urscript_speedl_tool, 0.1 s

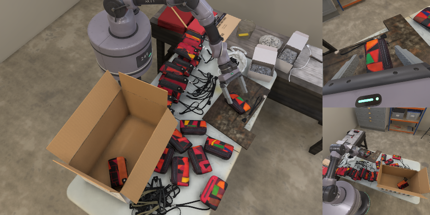R 392 1054 694, 42 67 -61, -79 -6 -61, 106. Camera 1127, -1 86 51, 100 1 0

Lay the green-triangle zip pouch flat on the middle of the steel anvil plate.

speedl(in_tool([0.043, 0.003, -0.194, 0.00, 0.00, 0.00]), a=5)
rq_move(10)
